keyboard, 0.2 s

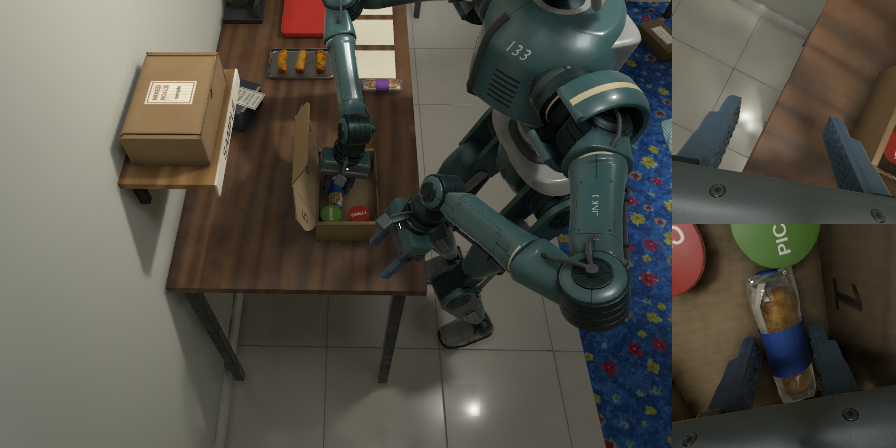R -16 1056 779, -21 98 0, -98 -21 -1, 40. L 75 932 517, -46 88 -11, -23 0 97, 68. Base. Camera 1078, -1 84 54, 100 2 0

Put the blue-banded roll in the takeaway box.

R> z2
